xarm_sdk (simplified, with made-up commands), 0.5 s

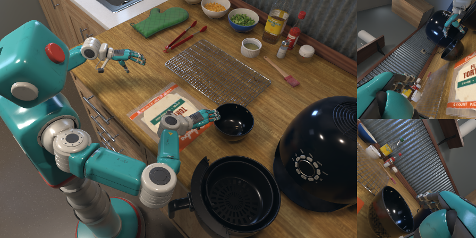R 429 -242 121, 56 -13 -82, 80 -19 57, 63, tips 10 -8 81, 14 69 82, 3 70 83, -8 70 80, -19 69 68. L 390 86 152, 41 -41 -82, -58 58 -58, 63, tips 10 8 81, 14 -69 82, 3 -70 83, -8 -70 80, -19 -69 68. Camera -5 -561 855, 41 43 -81, 73 -68 1
right.set_servo_cartesian([428.6, -242.2, 121.2, 145.2, 0.0, 76.4])
right.set_gripper_position(850)
right.move_thumb(9.9, -7.7, 81.3)
right.move_index(13.9, 69.5, 82.1)
right.move_middle(2.6, 69.9, 82.7)
right.move_ring(-8.3, 70.1, 80.3)
right.move_little(-18.6, 68.7, 67.6)
left.set_servo_cartesian([389.6, 86.2, 152.2, -144.9, 0.1, -135.0])
left.set_gripper_position(850)
left.move_thumb(9.9, 7.6, 81.3)
left.move_index(13.9, -69.4, 82.1)
left.move_middle(2.6, -69.7, 82.7)
left.move_ring(-8.3, -70.2, 80.2)
left.move_little(-18.6, -68.6, 67.6)

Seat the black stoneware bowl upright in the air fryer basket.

right.set_servo_cartesian([460.4, -252.6, 77.2, 149.8, -0.1, 75.0])
right.set_gripper_position(479)
right.move_thumb(10.0, 7.6, 82.1)
right.move_index(13.9, 54.1, 83.0)
right.move_middle(2.6, 53.2, 82.8)
right.move_ring(-8.2, 53.2, 80.4)
right.move_little(-18.6, 53.9, 72.1)
left.set_servo_cartesian([390.0, 86.3, 151.9, -145.0, 0.1, -135.0])
